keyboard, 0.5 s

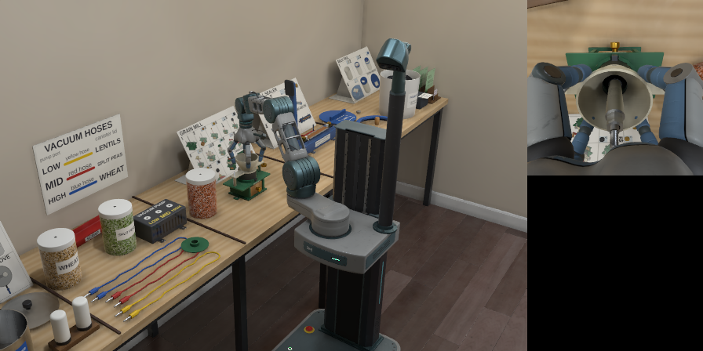R -89 1113 2383, 0 100 0, -99 0 -13, 97, tips 0 -58 157, 56 0 158, 0 58 158, -59 0 157. Base. Camera 1280, -1 45 89, 100 1 0

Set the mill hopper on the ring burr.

> a1 r2 z8 thumb 0 -21 2 index 29 -2 4 middle -3 30 4 ring -30 -2 4
